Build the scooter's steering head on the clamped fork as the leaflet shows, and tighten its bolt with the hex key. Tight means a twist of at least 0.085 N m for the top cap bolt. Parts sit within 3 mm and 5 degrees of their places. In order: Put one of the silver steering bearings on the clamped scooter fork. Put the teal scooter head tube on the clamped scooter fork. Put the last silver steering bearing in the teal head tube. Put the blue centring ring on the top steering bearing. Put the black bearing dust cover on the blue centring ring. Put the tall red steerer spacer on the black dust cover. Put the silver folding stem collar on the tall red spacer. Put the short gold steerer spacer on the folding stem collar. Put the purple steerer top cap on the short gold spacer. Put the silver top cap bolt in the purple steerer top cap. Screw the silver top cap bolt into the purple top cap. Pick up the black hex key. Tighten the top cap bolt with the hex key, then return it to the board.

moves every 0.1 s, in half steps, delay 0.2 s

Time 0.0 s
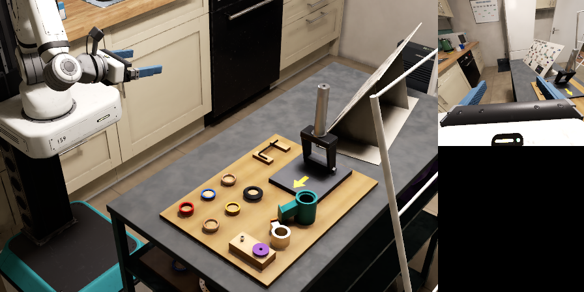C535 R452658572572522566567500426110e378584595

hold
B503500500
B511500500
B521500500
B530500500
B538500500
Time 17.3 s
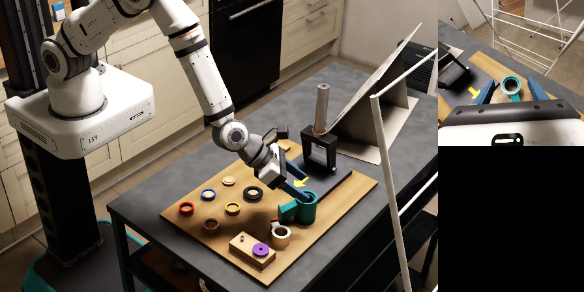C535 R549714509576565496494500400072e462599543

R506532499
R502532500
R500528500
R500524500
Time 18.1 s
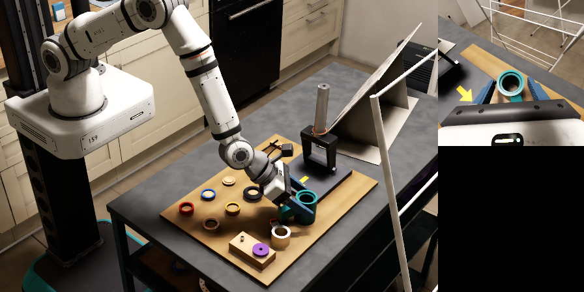C535 R552726509576565495494500400072e468608540

hold
R500500500500500500460
R500500500500500500460
R500500500500500500460
R498500500500500500460
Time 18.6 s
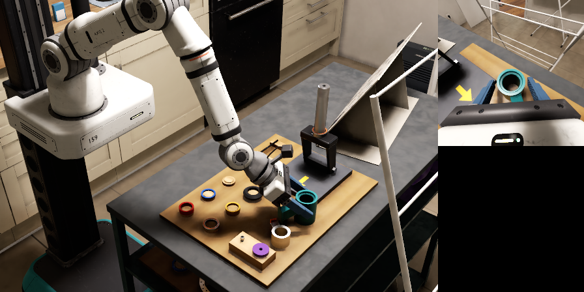C535 R552727509576565495494500400072e468609540

R498500500500500500460
R498500500500500500490
R500500500500500502490
R500500500500500502490
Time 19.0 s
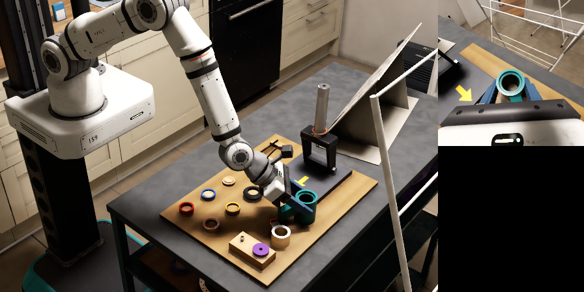C535 R552727509576565496494500400053e468609540

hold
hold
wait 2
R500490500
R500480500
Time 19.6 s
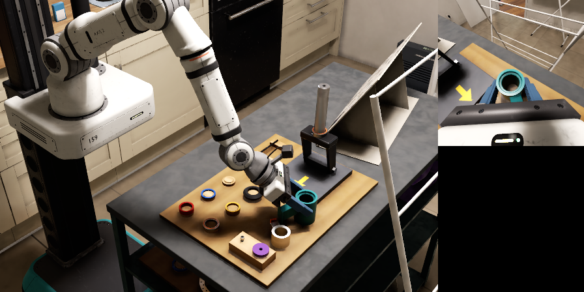C535 R552727509575566496494500400052e468609540

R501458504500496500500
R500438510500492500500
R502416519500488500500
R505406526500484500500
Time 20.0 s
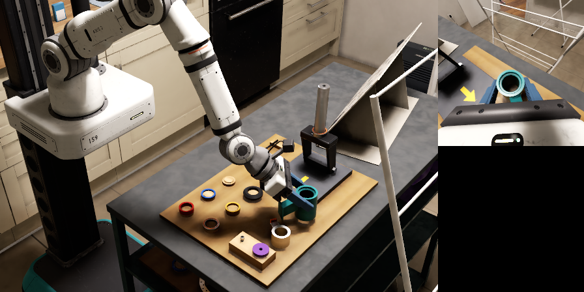C535 R552721510575566497496500400053e467606541

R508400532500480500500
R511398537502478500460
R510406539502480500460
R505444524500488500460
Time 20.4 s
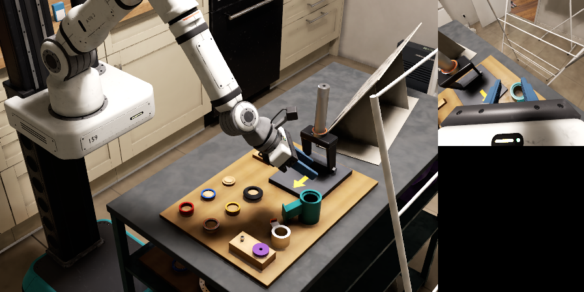C535 R553701516575566506509499400042e459594547

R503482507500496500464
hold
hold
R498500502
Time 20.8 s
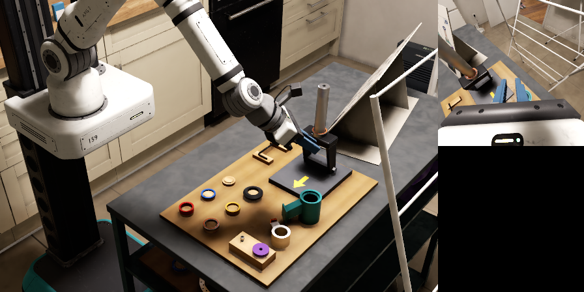C535 R554691520574566512516500401018e455588551

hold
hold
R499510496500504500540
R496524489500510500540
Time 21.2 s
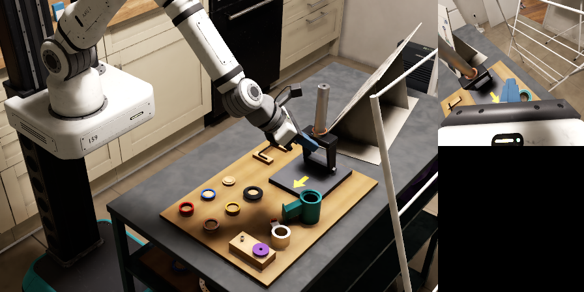C535 R554691520574566512516500401000e455588551

R492544478500518500540
R488560469500524500540
R485568466500528500540
R486566467500528500540
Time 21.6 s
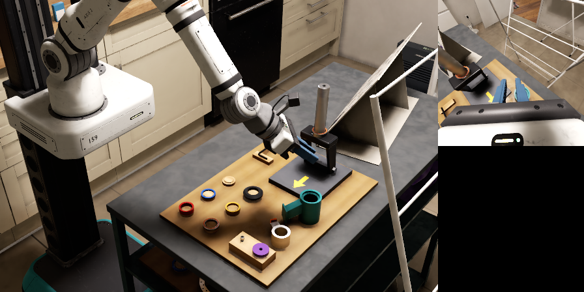C535 R553698516575566505506500400023e457590550

R491550476498522500535
R493532484498514500500
R495514493
R498502498500502500500
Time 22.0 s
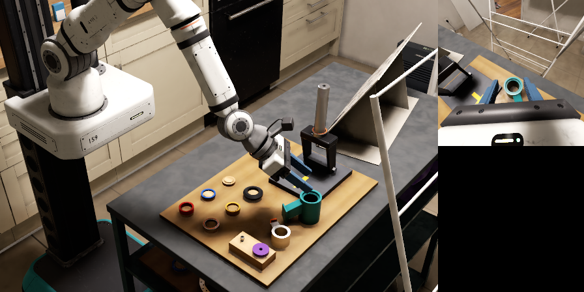C535 R551710510575566492489500401059e461596547

R500498500
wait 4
R502498500
hold
R500498500
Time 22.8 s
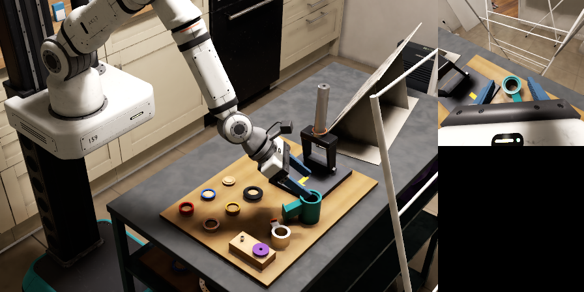C535 R550711510575566490487500401072e462597546

hold
hold
R502504500
R506512499
R512522500
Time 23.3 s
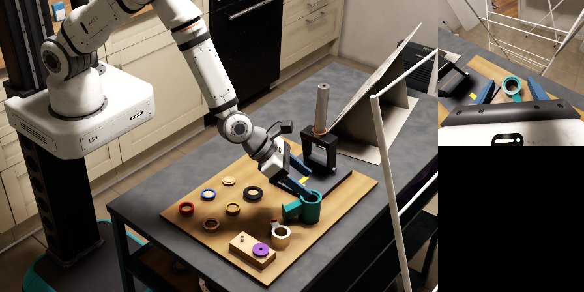C535 R551711510575566490487500401072e462597546

R514528501
R512534500
R509534498
R504534499
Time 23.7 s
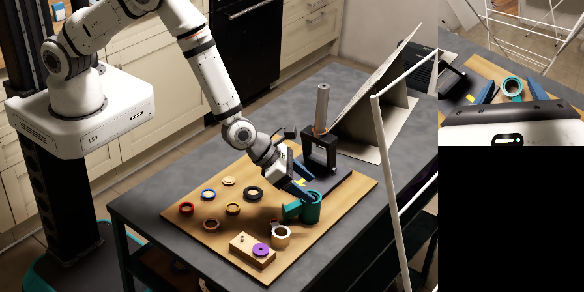C535 R553716510575566490487500401072e465600546

R502532500
R500528500500500498500
R500524500
R498516500
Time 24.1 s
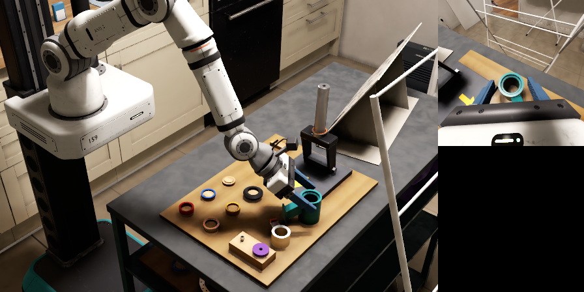C535 R554723510575566490487500401072e468606544

R500510502
hold
R500502500
hold
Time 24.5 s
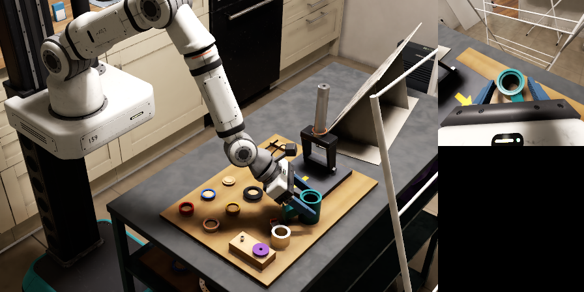C535 R554726510575565490487500401072e469609542

R498500500500500500460
R500500500500500500460
R500498500500500500460
R500498500500500500460
R500498500500500500490
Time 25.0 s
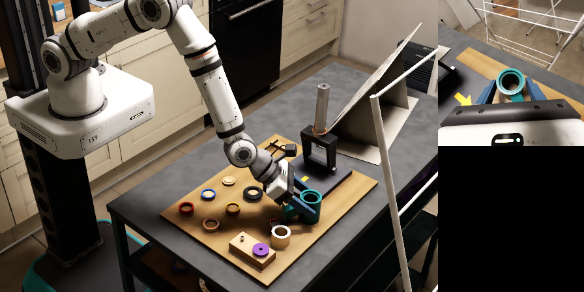C535 R554727510575565490487500401059e470609542

R500498500500500500490
R500498502500500500490
hold
hold
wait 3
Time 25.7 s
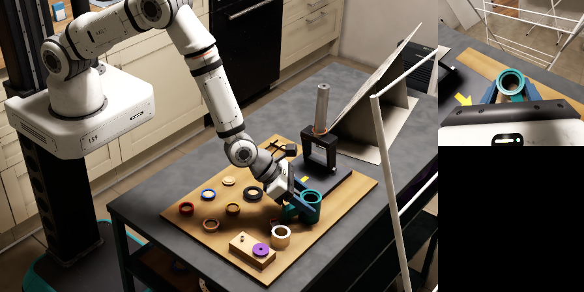C535 R554727510575565490487500401053e470609542

R498490500
R498480500
R499460504500496500500
R502440511500492500500
R505416517498488500500
R505402526498484502500
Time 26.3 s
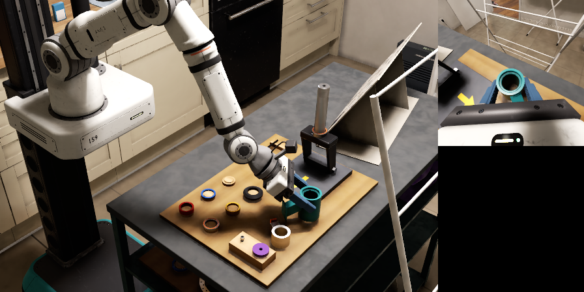C535 R554723510575565491488500401053e468606543

R506396532500480502500
R507396536500478500500
R508396540500476500500
R509396547500476500500
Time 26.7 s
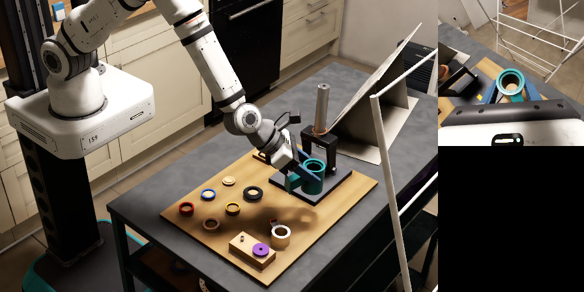C535 R555703515575566499499500400053e461594549

R512398551500476500500
R513402556502476500500
R513404558502476500500
R512404560500478500500
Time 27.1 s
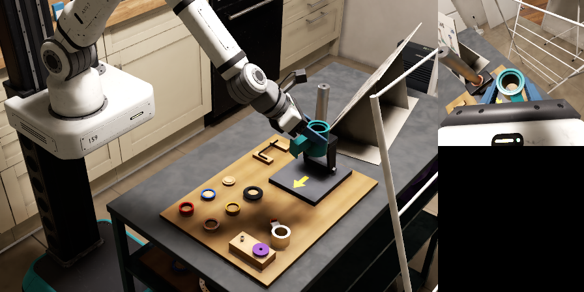C535 R558682525574566512516499401053e453584556

R512406560500478500500
R512412562500476498500
R513430564500478498500
R513452564500480500500
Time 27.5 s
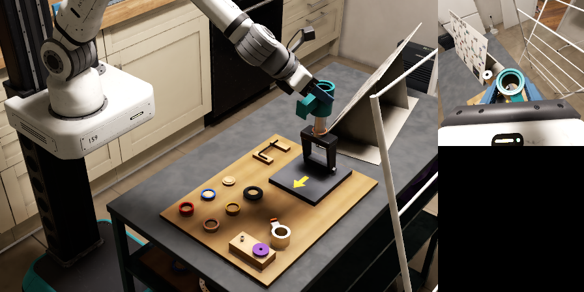C535 R560662537571566524533500405053e447578563

R513480556500484500500
R510502541500490498500
R503512523500494500500
R500510510
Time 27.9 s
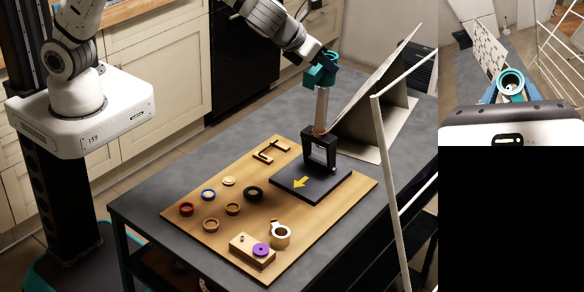C535 R563651550567566534546500411053e447576567

R500504502
hold
hold
hold
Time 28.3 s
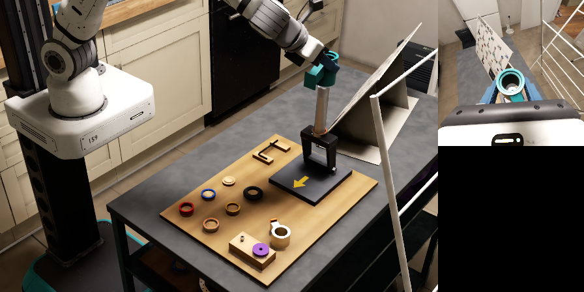C535 R564654553566566536548500412053e448577567

hold
hold
R498500500
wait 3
R498500502
R498506502
R498514502
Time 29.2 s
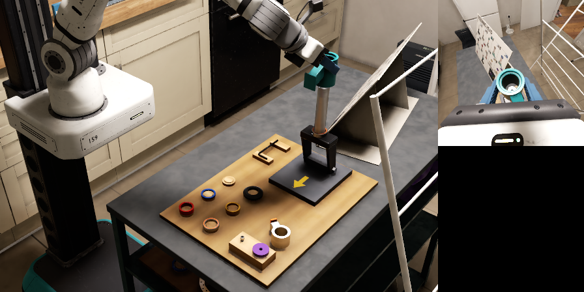C535 R564654553566566536548500412053e448577567

R498524500
R498538500
R498550500
R500560502500500498500
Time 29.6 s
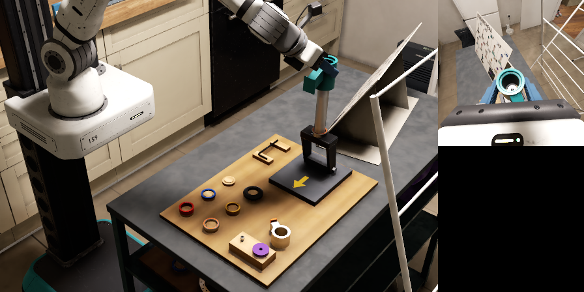C535 R564657553566566536548500412053e449577567

R500566500
R498568500
R498568500
R498566502
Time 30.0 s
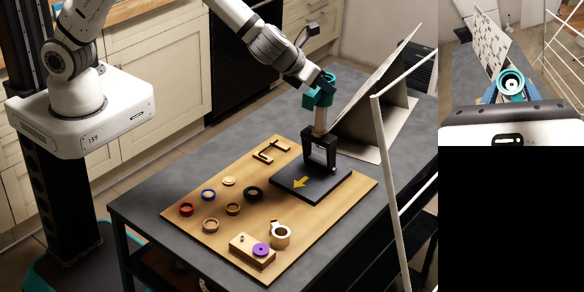C535 R564670554566566536548499412053e454581565

R498562502
R498550500
R498538500
R498522500
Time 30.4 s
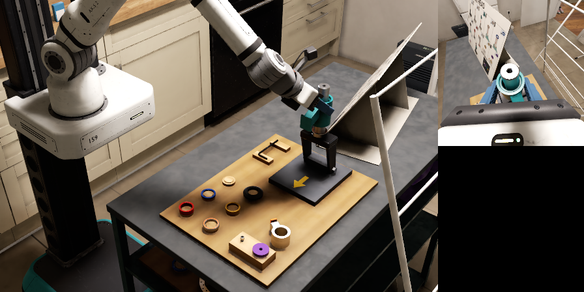C535 R564685554566566536548499412053e460587562

R500510502
hold
R498498500
R498498500
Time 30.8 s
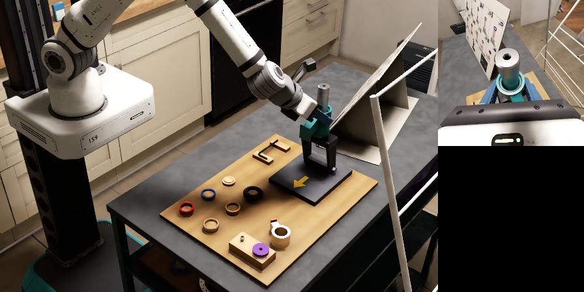C535 R564691553566566536548499412053e462589561

hold
R500500500500500500515
hold
hold
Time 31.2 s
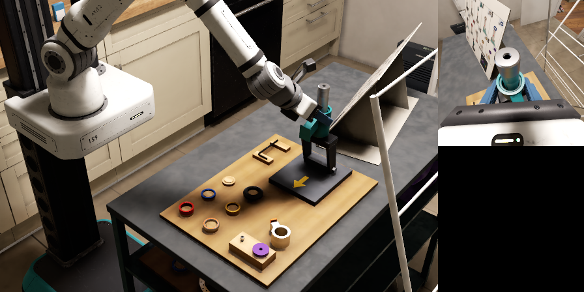C535 R564691553566566536548499412053e462589561

hold
hold
hold
R492492498
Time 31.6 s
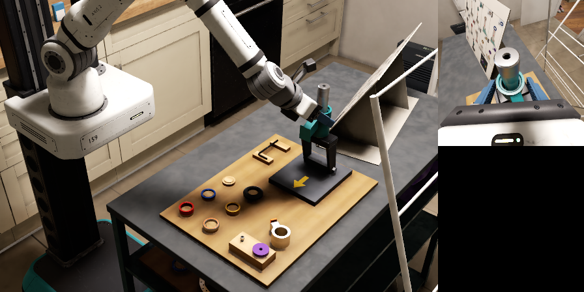C535 R564691553566566536548499412068e462590561

R483484492
R470476477500502500500
R459472463500504502492
R448470446500510502500
R440474433500514502500
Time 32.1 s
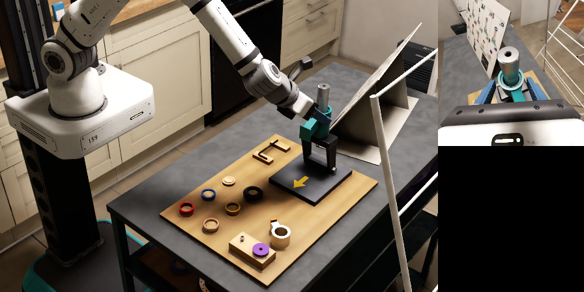C535 R560688551567566536548499412068e459587560

R433492427500518502500
R431510427499520504500
R428528434499520504500
R424542443499522504500
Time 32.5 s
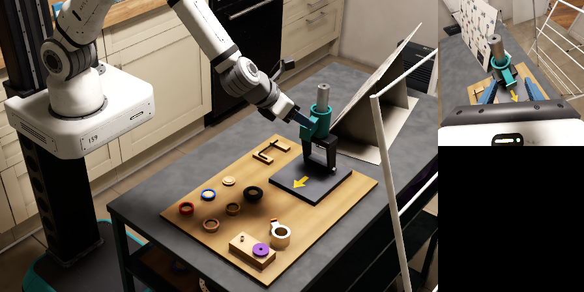C535 R548684538569566529539500408060e450581557

R420556451500522502500
R419562455499522504500
R419564457499522504500
R419564459499520504500
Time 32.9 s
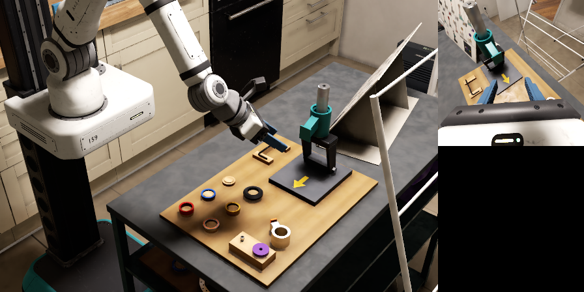C535 R532692525571568518524500403060e444580552

R419566457499520504500
R419564457499522504500
R417564456499522504500
R419562459500522502500
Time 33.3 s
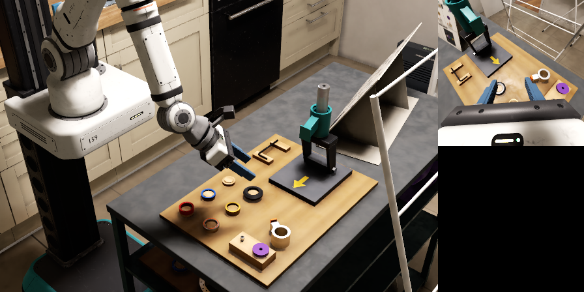C535 R514706516571570506509500400060e442583544

R426558462500520502500
R437548467499516504500
R456534477500512502500
R472522486500508502500
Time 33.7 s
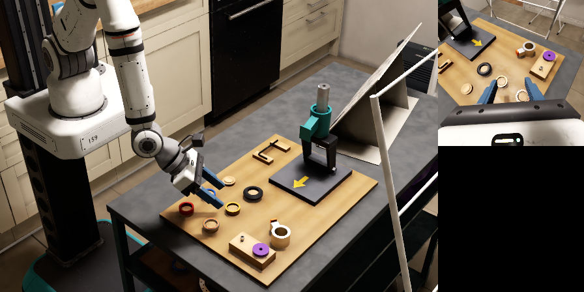C535 R497719507570571495493500400060e439589533

R487510493
R496502497
hold
hold
